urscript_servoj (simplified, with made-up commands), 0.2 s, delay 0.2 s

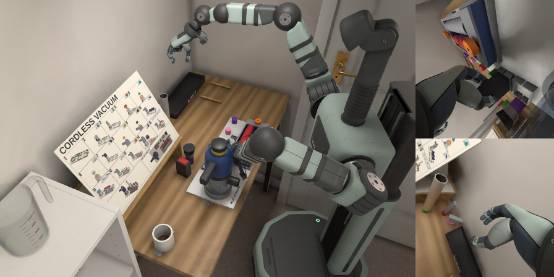R joints 154 23 -12 72 -1 -43 -26, 585 -419 319, -1 -1 -100, 100 0 -1, 40, tips 12 13 104, 20 66 105, 5 65 105, -8 34 55. L joints 119 -9 41 110 -7 33 -128, 446 -157 70, 83 -25 -50, 41 88 23, 25, tips 10 -19 104, 18 -58 104, 5 -56 104, -9 -37 47. Torso joints 613. Base. Camera 489 776 1092, -1 -70 -71, -100 1 0
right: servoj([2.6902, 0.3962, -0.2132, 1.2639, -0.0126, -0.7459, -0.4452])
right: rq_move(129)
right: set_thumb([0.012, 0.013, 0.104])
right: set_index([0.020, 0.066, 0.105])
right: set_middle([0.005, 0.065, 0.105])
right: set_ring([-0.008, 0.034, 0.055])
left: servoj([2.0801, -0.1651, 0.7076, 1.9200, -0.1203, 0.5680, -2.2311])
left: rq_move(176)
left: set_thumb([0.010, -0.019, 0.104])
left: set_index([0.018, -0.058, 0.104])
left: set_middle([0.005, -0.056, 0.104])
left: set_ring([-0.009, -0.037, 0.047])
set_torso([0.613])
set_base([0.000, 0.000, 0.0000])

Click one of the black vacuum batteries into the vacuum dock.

right: servoj([2.6982, 0.3943, -0.2150, 1.2692, -0.0117, -0.7469, -0.4454])
right: rq_move(130)
right: set_middle([0.006, 0.066, 0.106])
left: servoj([2.1148, -0.1684, 0.7267, 1.9298, -0.0809, 0.5398, -2.1939])
left: rq_move(224)
left: set_thumb([0.015, -0.048, 0.095])
left: set_index([0.018, -0.045, 0.102])
left: set_middle([0.004, -0.044, 0.100])
set_base([0.000, 0.000, -0.0002])
